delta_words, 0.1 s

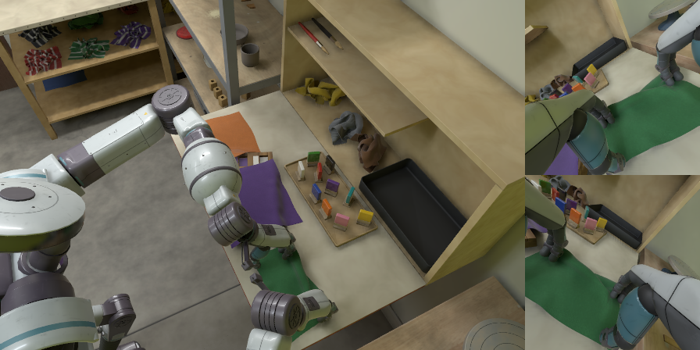R 103 1063 340, -8 100 -4, 90 9 42, 66, tips 21 16 153, 30 103 155, 6 102 154. L 19 1063 511, -7 100 -4, -90 -8 -44, 65, tips 21 -17 153, 30 -102 155, 6 -102 154. Base. Camera 1088, 0 80 61, 100 0 0

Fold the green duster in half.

R left 12 down 13 near 7 tipnear 1 tipleft 2 close 12t500500500i500497500m500498500 L left 13 down 15 near 7 tipleft 2 close 12t500500500i500502500m500502501 B500500500
